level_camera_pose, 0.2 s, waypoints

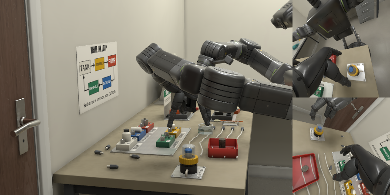R 161 291 1447, 0 100 0, -83 0 -56, 80, tips 15 -1 125, 24 94 125, 6 94 126, -10 40 66, -22 39 60. L 121 288 1212, 1 100 -6, -98 0 -19, 96, tips 15 12 123, 24 -103 125, 6 -107 126, -10 -39 64, -21 -39 59. Base. Camera 445, 0 17 99, 100 2 0
R540573612500600500417500444080t500500500i500500500m500500500r500500500l500500500 L530572553501600494402500481096t500500500i500500500m500500500r500500500l500500500 B500500500

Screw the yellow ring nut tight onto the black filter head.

L530567553501600494402500481096t500501500i500498499l500500501
